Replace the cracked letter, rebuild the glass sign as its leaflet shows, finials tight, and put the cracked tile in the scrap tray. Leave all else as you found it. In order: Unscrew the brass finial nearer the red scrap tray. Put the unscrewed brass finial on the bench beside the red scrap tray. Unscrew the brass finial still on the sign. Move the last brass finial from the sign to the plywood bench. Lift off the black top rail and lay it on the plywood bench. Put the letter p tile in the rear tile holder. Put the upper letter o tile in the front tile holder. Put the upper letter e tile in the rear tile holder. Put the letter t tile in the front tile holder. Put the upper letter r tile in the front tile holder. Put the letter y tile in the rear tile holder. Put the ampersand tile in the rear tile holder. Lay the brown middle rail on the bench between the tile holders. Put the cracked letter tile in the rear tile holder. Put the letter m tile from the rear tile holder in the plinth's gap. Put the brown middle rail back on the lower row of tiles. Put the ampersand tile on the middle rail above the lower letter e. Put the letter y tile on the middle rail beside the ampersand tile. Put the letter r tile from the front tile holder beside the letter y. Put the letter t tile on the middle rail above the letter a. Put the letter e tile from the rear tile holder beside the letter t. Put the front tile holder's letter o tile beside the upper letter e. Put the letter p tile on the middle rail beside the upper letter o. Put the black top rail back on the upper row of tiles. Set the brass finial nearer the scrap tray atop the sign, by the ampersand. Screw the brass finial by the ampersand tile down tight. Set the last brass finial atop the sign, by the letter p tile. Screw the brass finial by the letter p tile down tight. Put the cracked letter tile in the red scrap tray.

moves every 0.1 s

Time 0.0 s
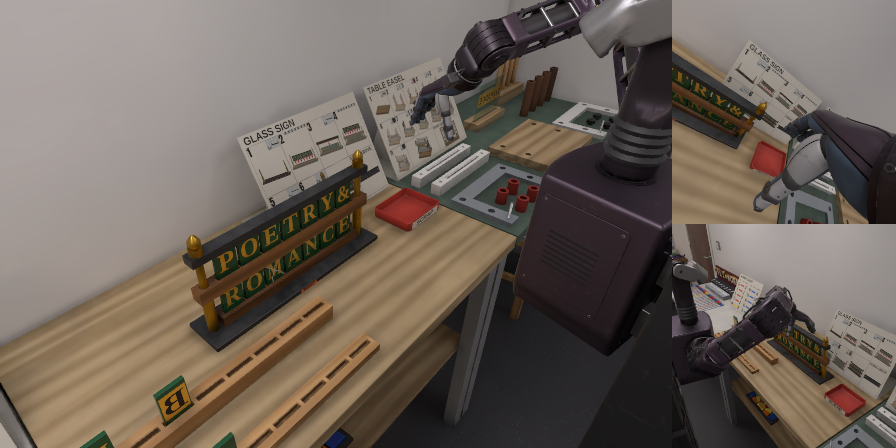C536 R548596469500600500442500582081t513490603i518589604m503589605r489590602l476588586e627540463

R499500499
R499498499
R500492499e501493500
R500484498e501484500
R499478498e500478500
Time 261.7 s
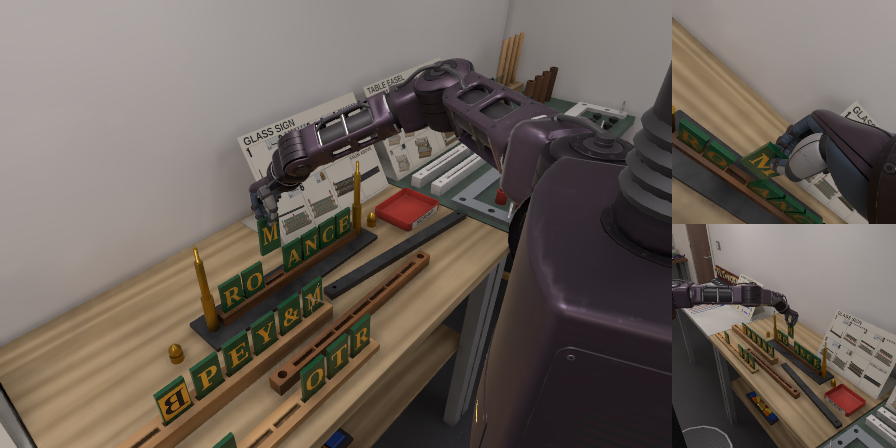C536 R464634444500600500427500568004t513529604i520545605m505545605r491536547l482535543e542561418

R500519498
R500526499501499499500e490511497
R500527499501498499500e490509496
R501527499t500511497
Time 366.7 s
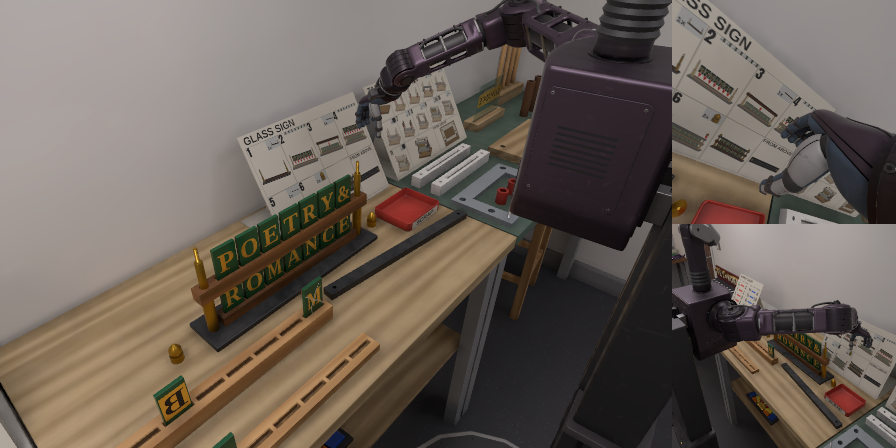C536 R521624529500600500443500582059t513505605i518575606m503577605r490577602l478568593e597553504

R514531458498496503500t500509499i500489500m500488500r500488500l499501499
R515536456497495504500t500501500i499500500m500499500r500495500l499504498
R515538456496494504500t500506500i500498500m500499500r500495500l499501498e514519501
R515539456496494505500t500501500i500499500m500499500l499500498e510523499
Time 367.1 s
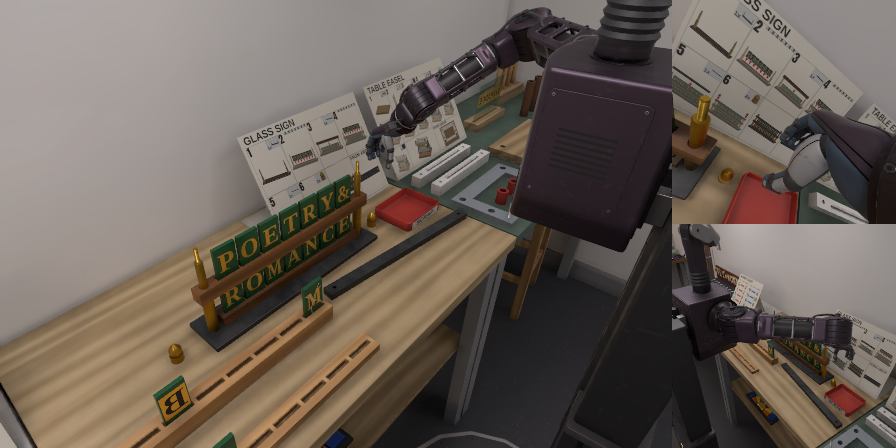C536 R527639511495600495437500578048t513510605i518570606m503572605r490568602l477568593e602561505

R515539456496494505500t500506499i500494499m500496499e509527498
R514538457496494505500t500502500i500496500m500495500e508528497
R515541456496494504500t500503500i500499500m500499500e506531496
R515539457496495504500t500507499i500497500m500498500e504531494
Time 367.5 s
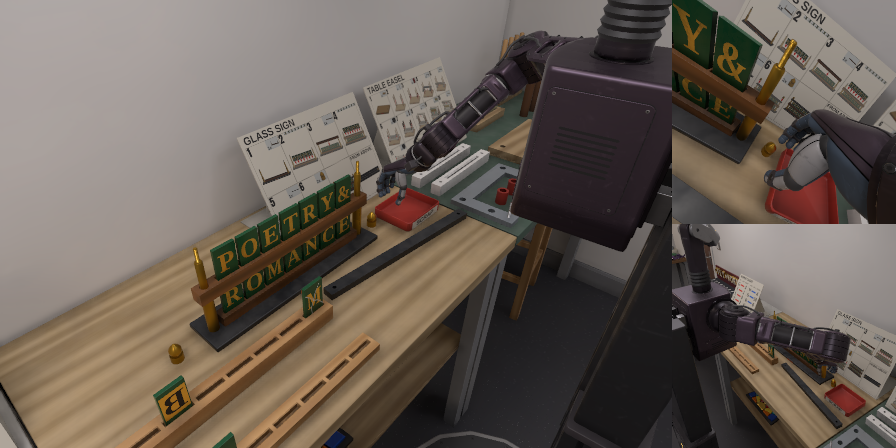C536 R533656494489599489431500573040t513514605i518566606m503568605r490567602l477568592e605572504

R514538459497496504500t500499500i500500499m500498500e503531493
R512534463497496503500i500500499
R510528469498497502500i500501500
R507519478
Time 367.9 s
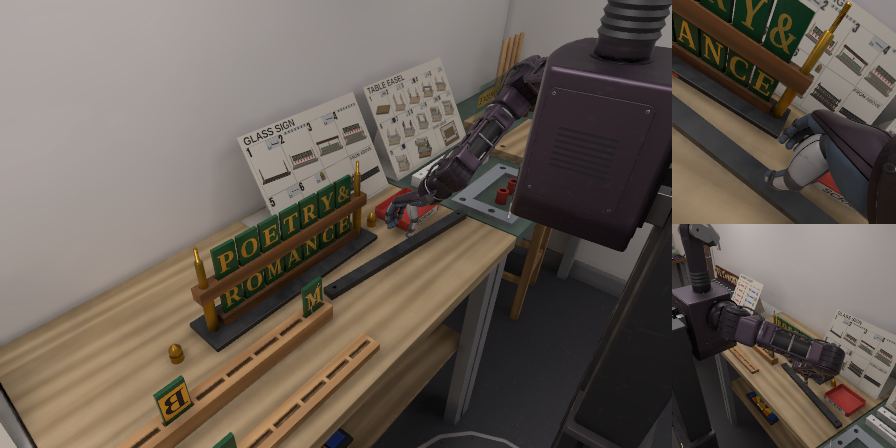C536 R538669480486598485428500569039t513513605i518565605m503566605r490566602l477568592e606584501

R504512485499499501500
R502506493
hold
hold
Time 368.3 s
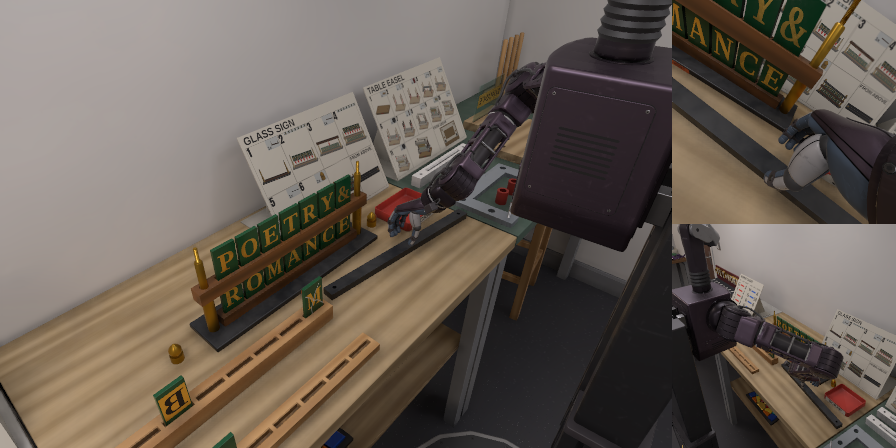C536 R539671478485598485428500569040t513513605i518565605m503566605r490566602l477568592e606587499

hold
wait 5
R498502498501501499500
R497505497501502499500
R497510497
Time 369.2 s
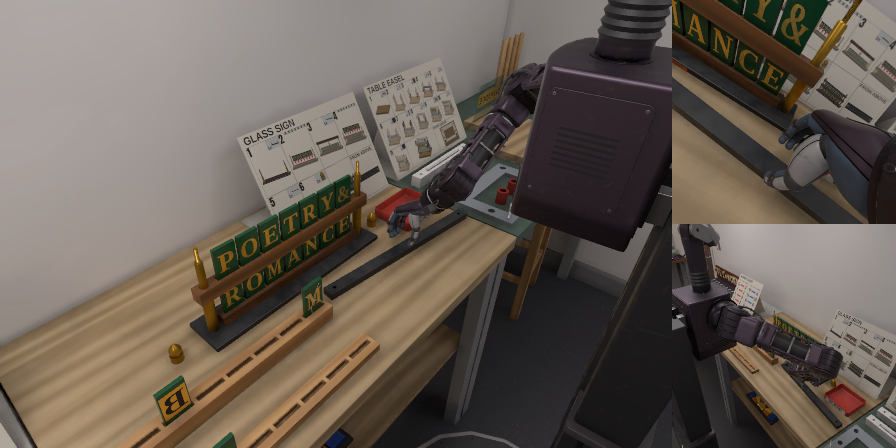C536 R538672477486598486428500570040t513513605i518565605m503566605r490566602l477568592e605588499

R498515498
R500517499
R501516499e495508496
R500510499
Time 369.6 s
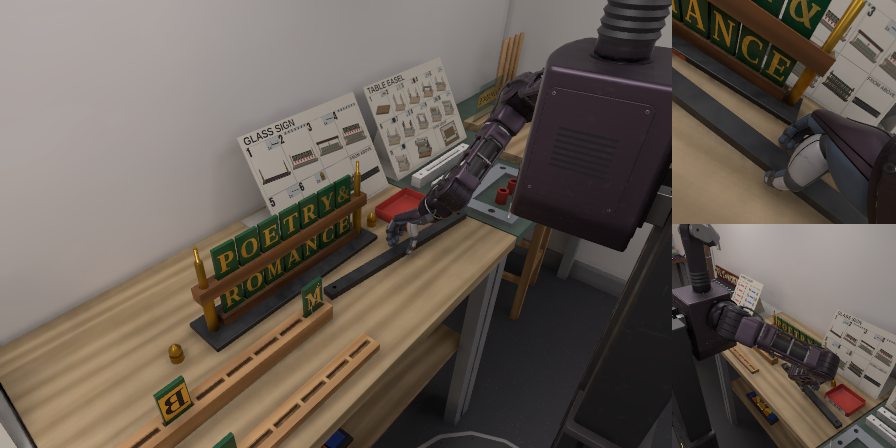C536 R538678477486598485429500570040t513513605i518565605m503566605r490566602l477568592e603592497

hold
hold
hold
R500500499t500505500i500495500m500495500r500495500l500494500
hold
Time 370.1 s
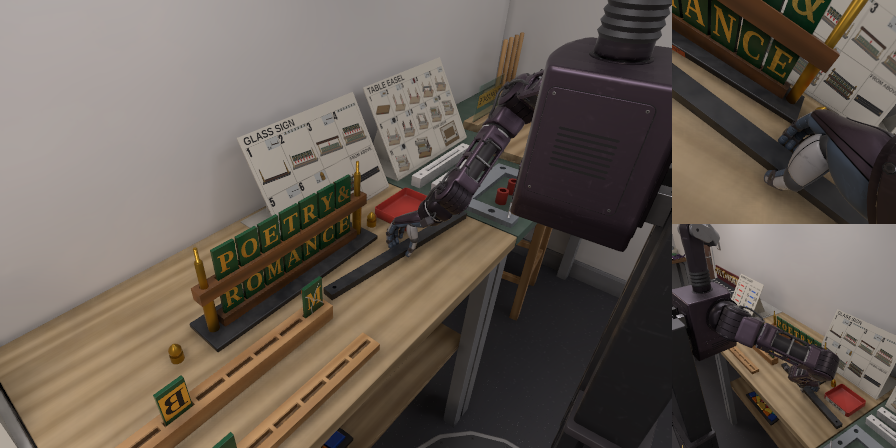C536 R538680477486598486429500570035t513515605i518563605m503563605r490564602l476565592e602592497

Rt500505500i500495500m500495500r500495500l500494500
Rt500500499i500495500m500495500r500495500l500494500
Rt500499500i500496500m500495500r500495500l500495500
Ri500495500m500495500r500495500l501495500
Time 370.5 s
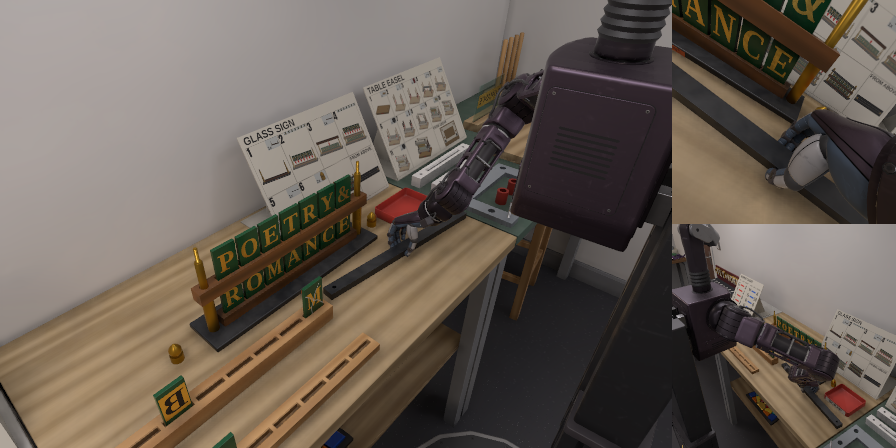C536 R538680477486598486429500570029t513516604i518558605m504557605r490558602l476558592e602592497

Ri500501500m500495500r500495500l501495500
Rm500495500r500495500l500495500
Rt500503500i500499500m500500499r500495500
Rt502524494i499487497m500495498
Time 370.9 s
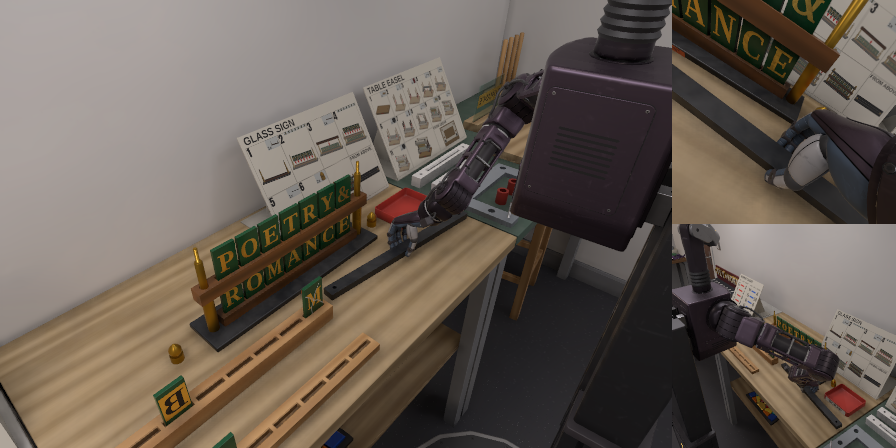C536 R538679477486598486429500570028t513515605i518557605m503555605r490553603l477552592e602592497

Rt505542482i499477492m500490496r500495498
Rt507551469i499472487m501485493r501491497
Rt507549470l501497499
Rt508549469i499470485m501483492l501496499
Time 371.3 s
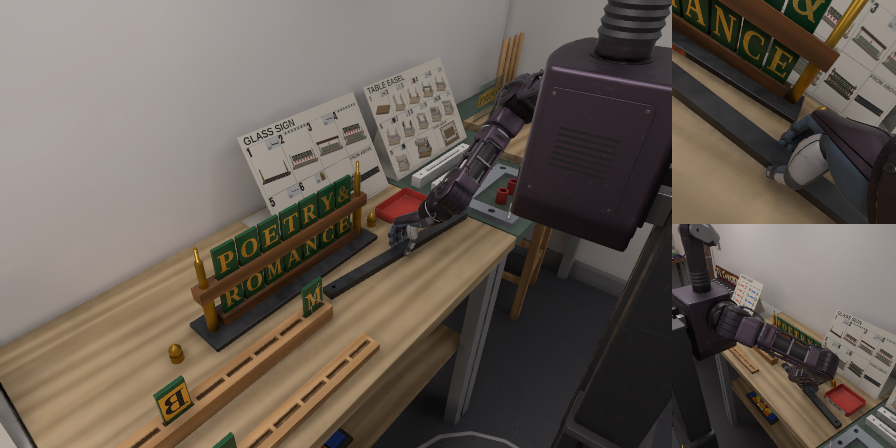C536 R538680477486598486429500570023t514519604i518555605m505555605r490553603l477552591e602592497

hold
hold
Rt505549469i498470486r500492497l500498500
Rt503549469m499484493r500493497l500499500
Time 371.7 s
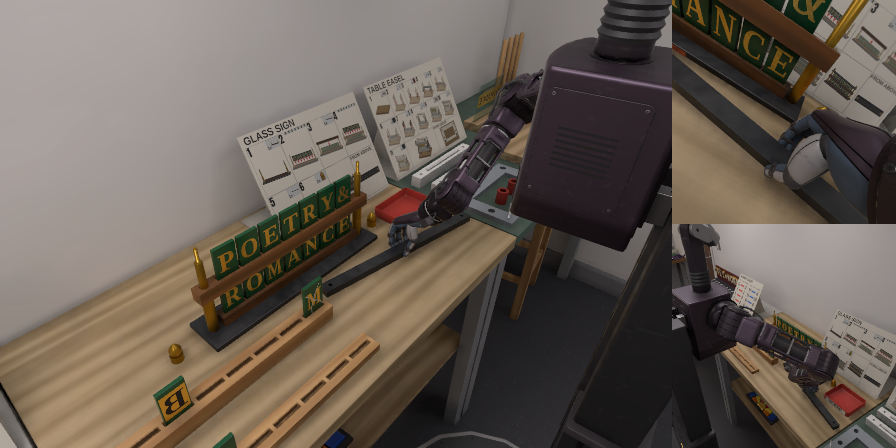C536 R538680477486598486428500570023t516519604i518555605m505554605r490552602l477551591e602592497

hold
hold
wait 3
R500492499
R500484499
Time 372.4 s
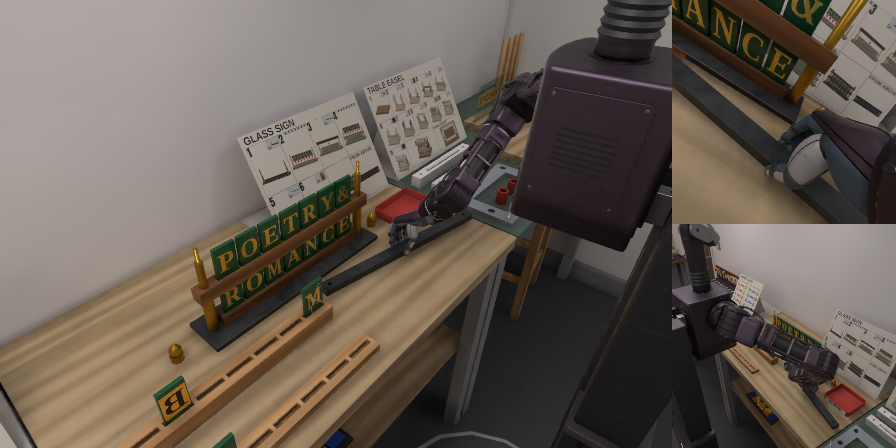C536 R538678477486598486429500570023t515519604i518556606m504554605r490552602l477551591e603592497

R499478499
R499478499
R499478499
R499477498e503486505
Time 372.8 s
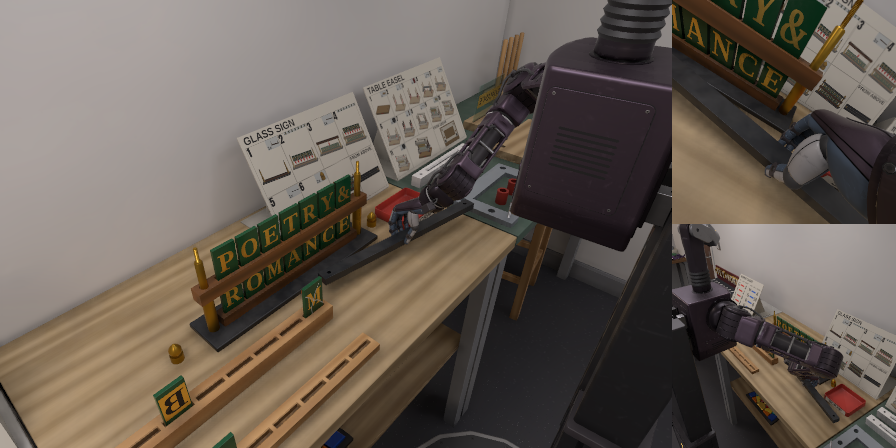C536 R538669477486598486429500570023t515519604i518556606m504554605r490552602l477551591e605587499

R493472496500499500500e498483506
R486466492e492482506
R476460488500499500500e484482505
R469457484501498500500e475482503
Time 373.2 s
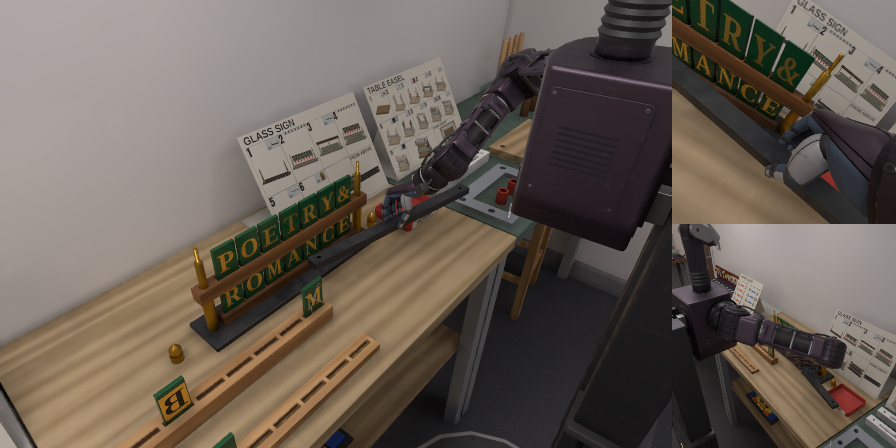C536 R531655474486598485428500569023t515519604i518556606m504554605r490552602l477551591e602580501

R464458481501497500500e467481501
R461459480500497500500
R459461480500496500500
R458462480500496500500
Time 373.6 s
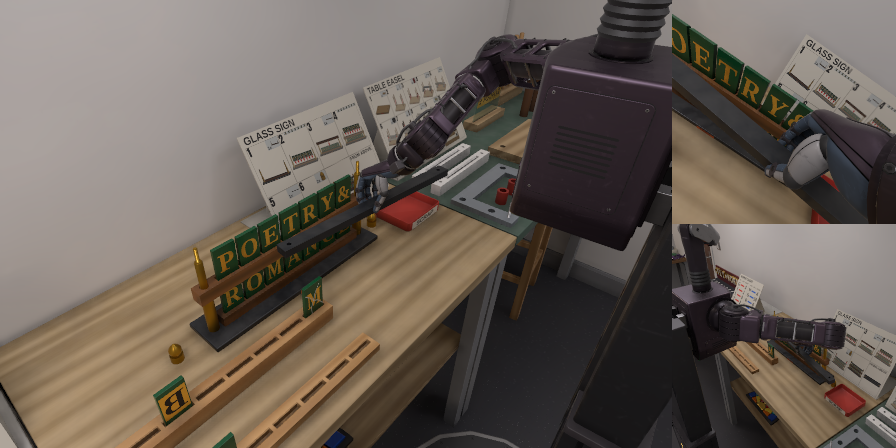C536 R515639466487598485425499566023t515519604i518556606m504554605r490552602l477551591e588573501

R457464480501496500500e460478491
R455464480501496500500e459476488
R454466480501496500500e461479485
R453469481500496500500e464481483
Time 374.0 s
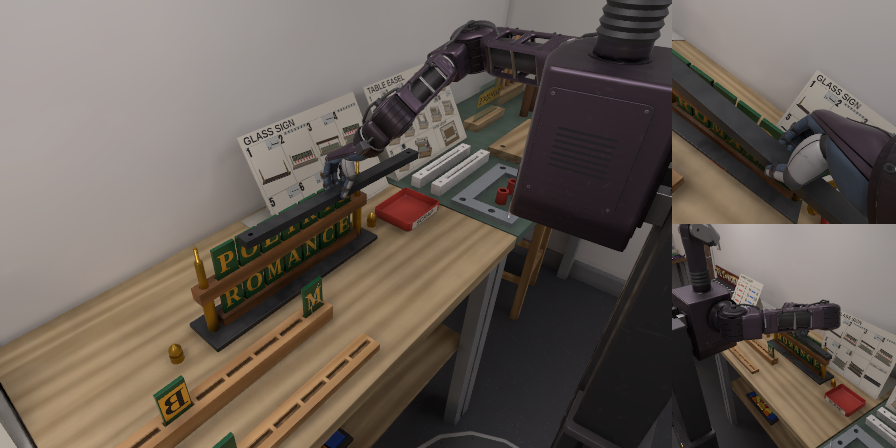C536 R497625459488598485421499561023t515519604i518556606m504554605r490552602l477551591e571564496

R452472482500496501500e463483479
R451476484501496501500
R455485488501497501500
R462494492500498501500
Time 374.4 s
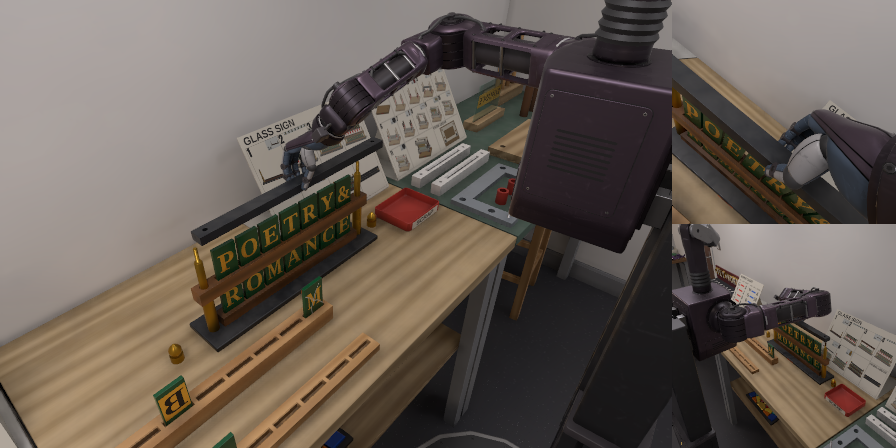C536 R478617453488598485418499557023t515519604i518556606m504554605r490552602l477551591e557559487

R474503498
R486506502
R495505502
hold
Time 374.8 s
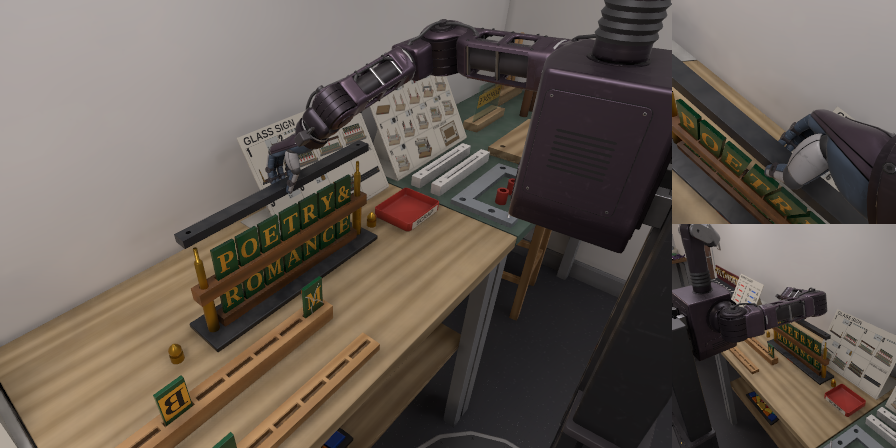C536 R472619454488598485418499557023t515519604i518556606m504554605r490552602l477551591e553561483

hold
hold
hold
R502504499500499500500
R503509499499498501500
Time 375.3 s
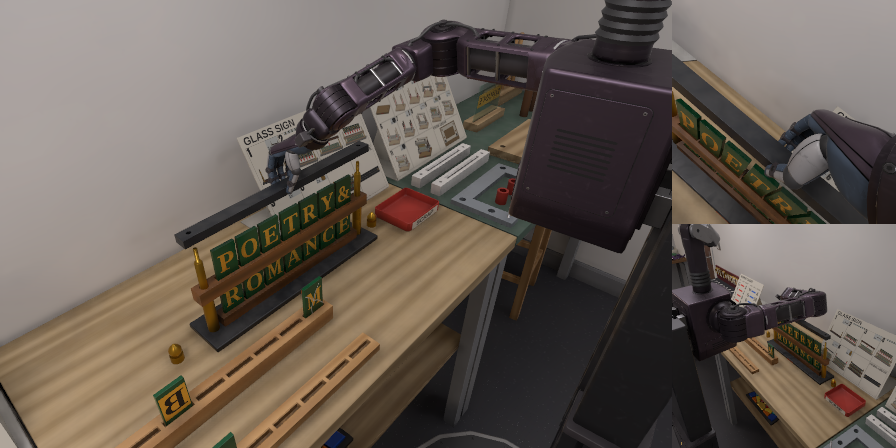C536 R472620454488598485418498557023t515519604i518556606m504554605r490552602l477551591e553562483

R503509498499498502500
R502506498
hold
R500500499
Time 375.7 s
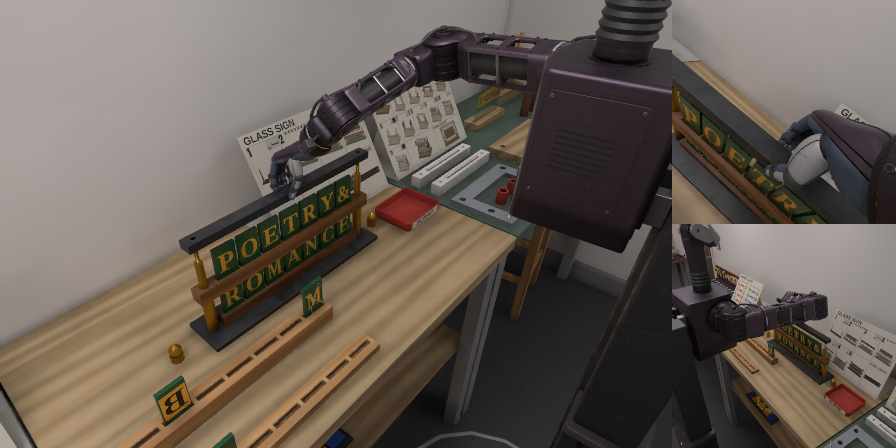C536 R473623453486598483417498555023t515519604i518556606m504554605r490552602l477551591e554564484

hold
hold
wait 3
R501499497
hold
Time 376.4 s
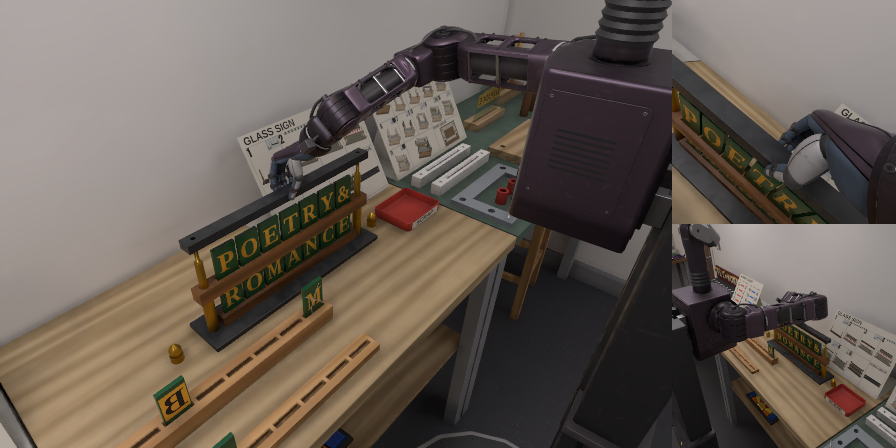C536 R473623453486598484417498555023t515519604i518556606m504554605r490552602l477551591e554564484

hold
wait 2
R500500499500500501500
R500503499
R501505499e499500499
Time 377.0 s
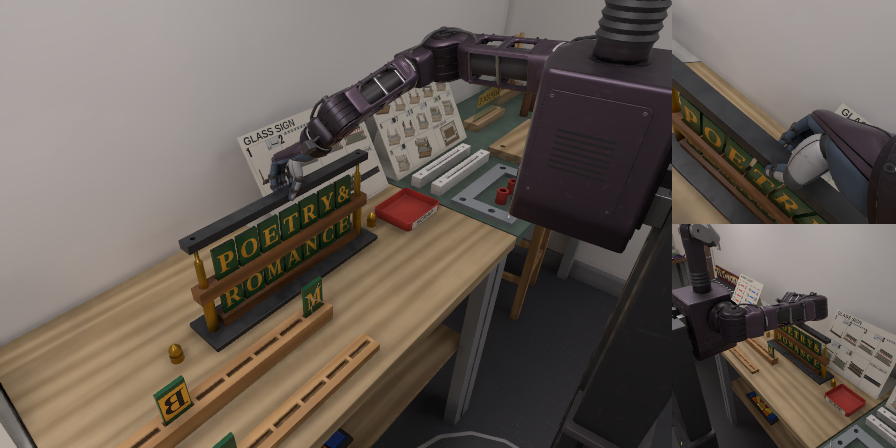C536 R473624453485598483417497555023t515519604i518556606m504554605r490552602l477551591e554565484

R501506499
R500505498
R500504498
hold
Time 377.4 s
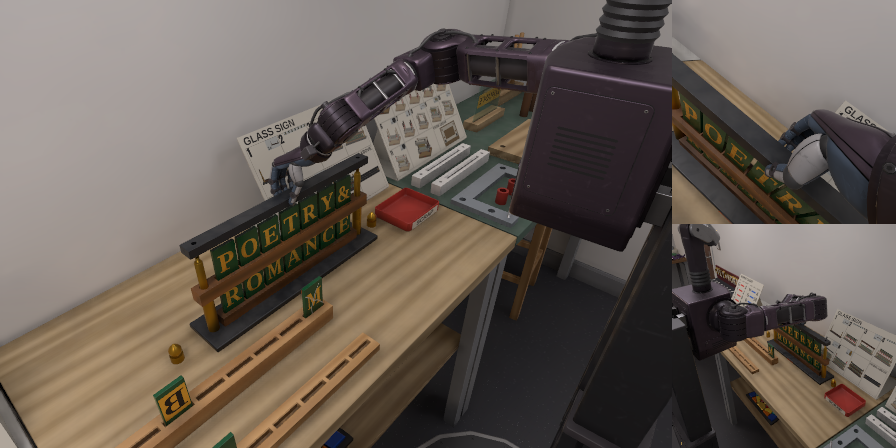C536 R473626453485598483417497555023t515519604i518556606m504554605r490552602l477551591e554566484

hold
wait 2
R501503499
R501507499
R501510499
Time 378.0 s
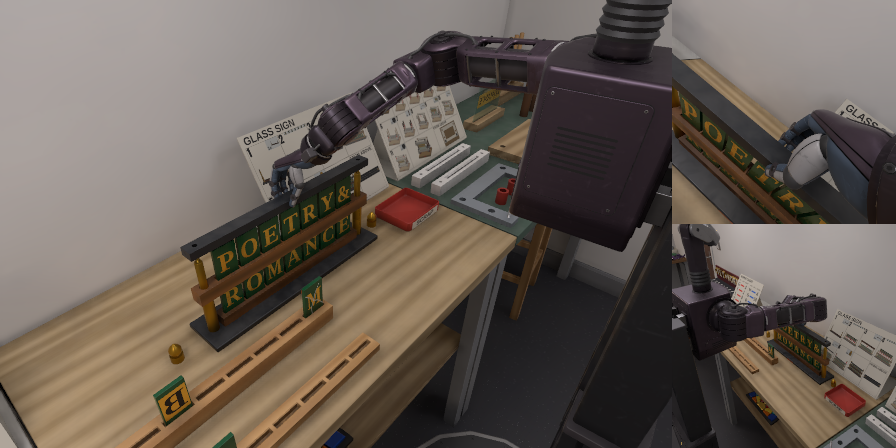C536 R473628453485598483417497555023t515519604i518556606m504554605r490552602l477551591e554567484

R500509498
R500509498
R500507498
R501504499
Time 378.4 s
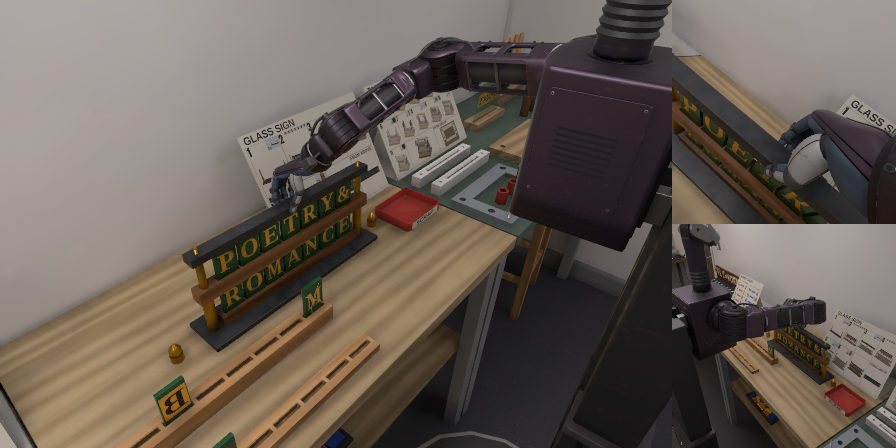C536 R473632453485598483417497555023t515519604i518556606m504554605r490552602l477551591e554570483

R501501499
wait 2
Rt502528490i499483495m500492497r500496499
Rt500501500i500499500m500499500r500499500l500500501
Rt500498500i500502500m500502500r500502500l500502500
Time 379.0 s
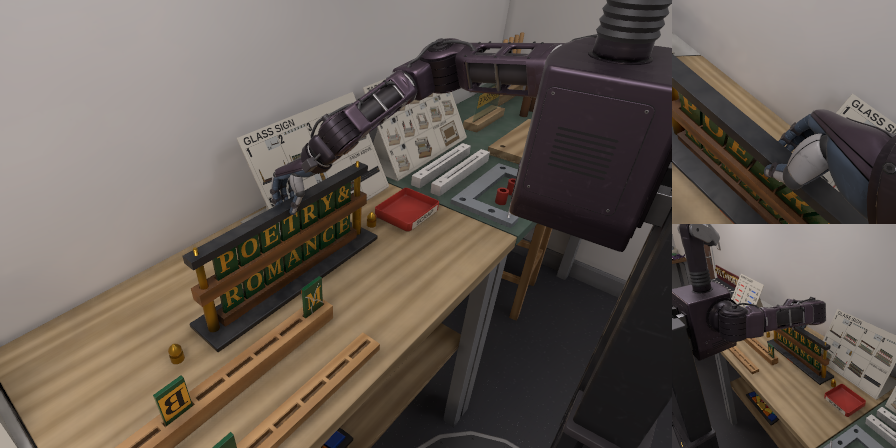C536 R473632453485598483417497555025t516518605i517556606m504555606r489553602l477551592e554570483

Rt500496500i500504500m500504500r500504500l500503500
Rt499492499i500510499m500510499r500510500l500514500
Rt498492499i500511499m500511499r500512500l500514500
Rt498496500i500506500m500507500l500512500
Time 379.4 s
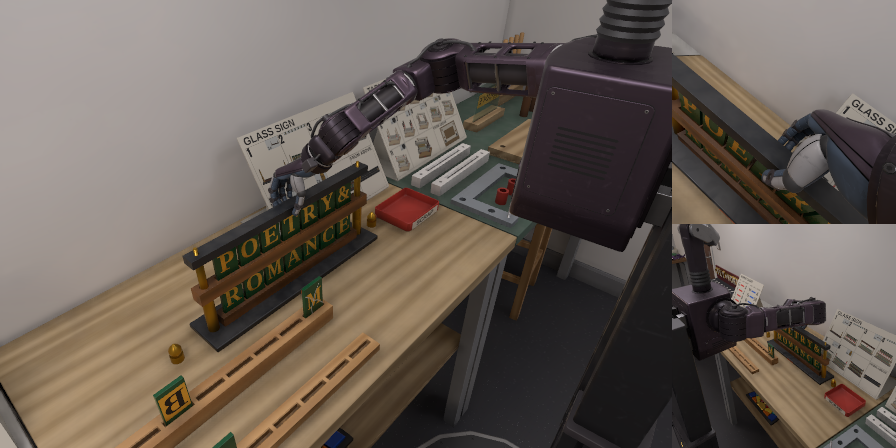C536 R473632453485598483417497555041t515511604i517565605m504563605r489561602l477562592e554570483

Rt498501500i500501500
Ri500498500
Rl500501500
Rt499501500
hold
R500494498
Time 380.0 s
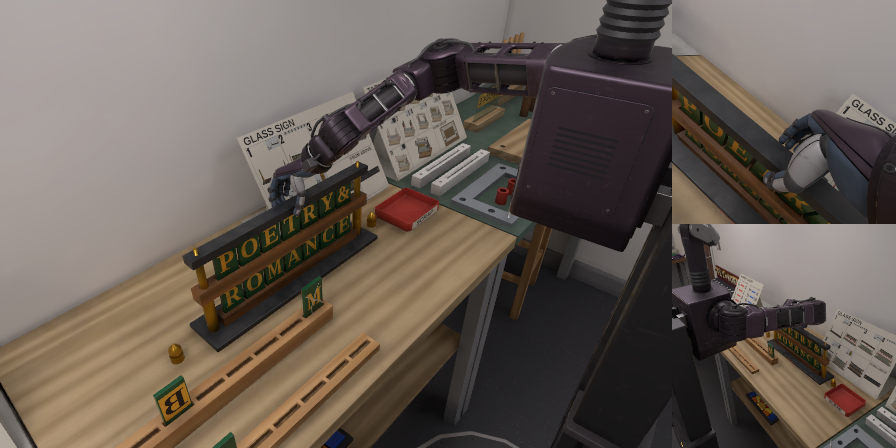C536 R473632453485598483417497555041t513512604i517566605m504566605r489566602l477568592e554570483

R500485498
R500481499
R500483499t500501500
R501488498
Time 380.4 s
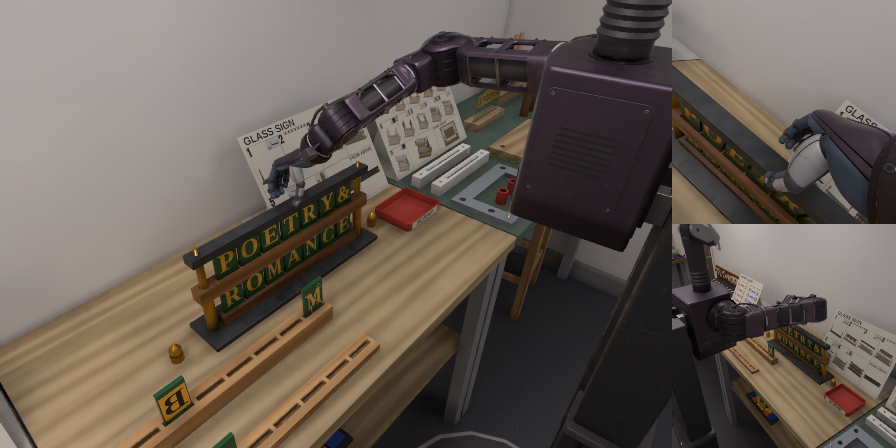C536 R473626453485598483417497555041t513512604i517566605m504566605r489566602l477568592e554567484

hold
hold
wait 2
Rt500498501i501503501m500501500r500499500
Rt500490501i501511501m500507501r500488495l501494500
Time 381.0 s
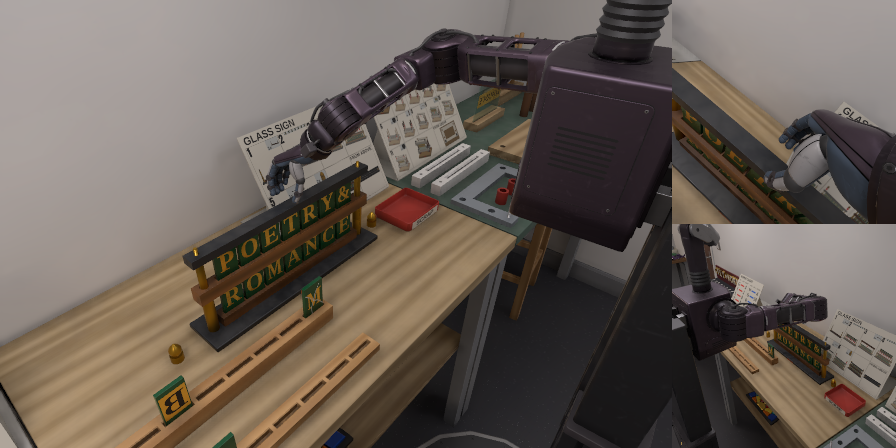C536 R473625453485598483417497555043t513512605i518568606m504567605r489565602l477567592e554566484

Rt500482500i502517500m501515501r501472480l503479493
Rt500480499i502517499m501520500r502470464l505467477
Rt500485498i502513498m501517499r503481463l505472462
Ri501507498r502494476l504487468
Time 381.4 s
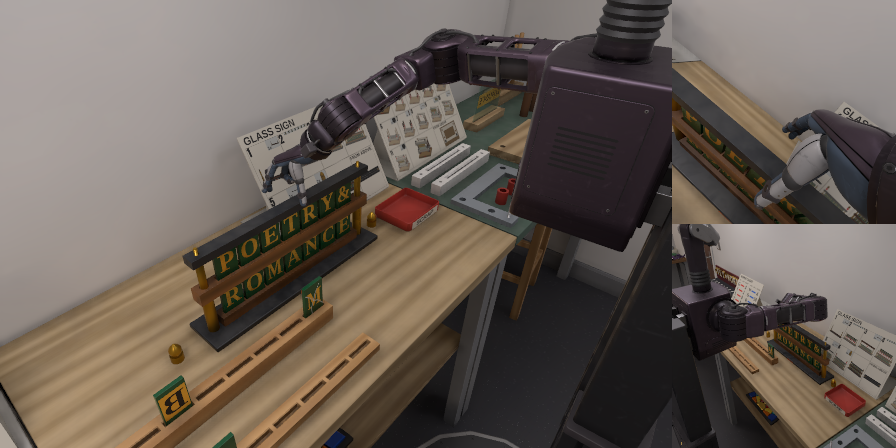C536 R473625453485598483417497555081t512491604i520588605m505588606r492533564l482532562e554566484

Rm501504499r500499490l500499482
Rl500501494
R502499501t500505501i500495500m500494500r500500496l500501497
R510498510501499500500t500512501i500489500m500488500e508493508
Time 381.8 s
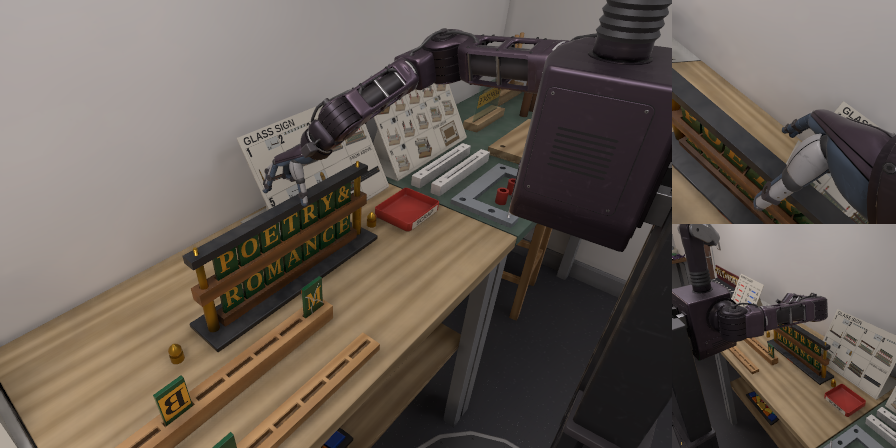C536 R473625454485598483417497555080t513492604i520583606m505586605r492533557l482533551e554566484

R521497521502498499500t500514501m500488500
R532497533502497498500t500508500m500490500
R539497541503496497500t500505500m500495500
R543499545504496496500t500507500i500498500m500497500e544490526
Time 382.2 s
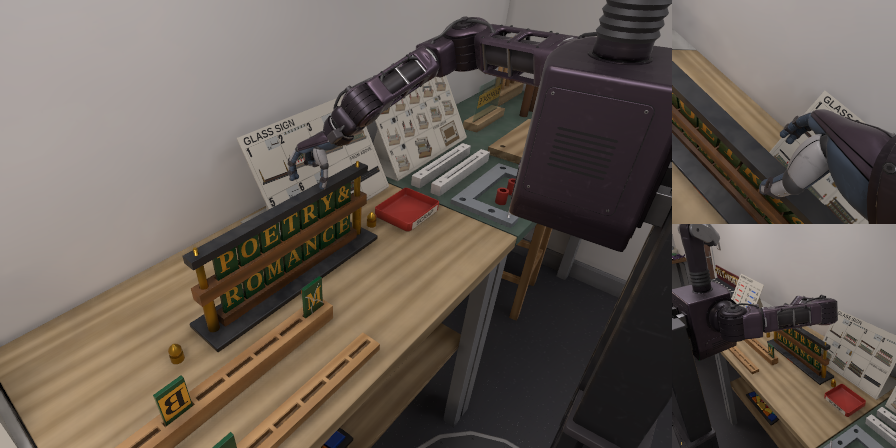C536 R487624469489598487414497551059t513504604i520576605m505575605r492533556l482533550e566562493

R544502545505495496500t501521498i499490500m500491499r500500498l500500498e546489523
R542506543505495496500t500501500i500498500m500499500r500501500l500499500e545491519
R541512542505495496500t500495500e544496515
R539519541505495496500r500500501l500500501e540503511
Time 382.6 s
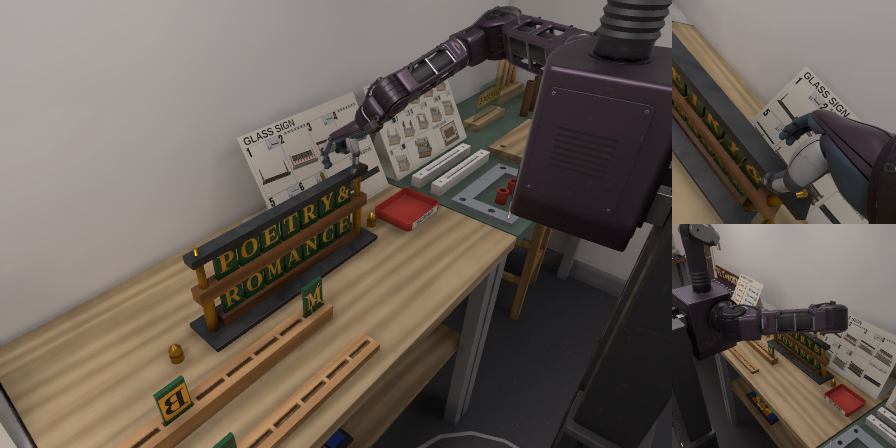C536 R504627487494600493411498545052t513508605i520572605m505573605r492534555l482532550e585559502

R538525540504495496500e536506508
R535534536504496497500t500498500e530511505
R530541531504497498500e520517502
R524549525503497498500
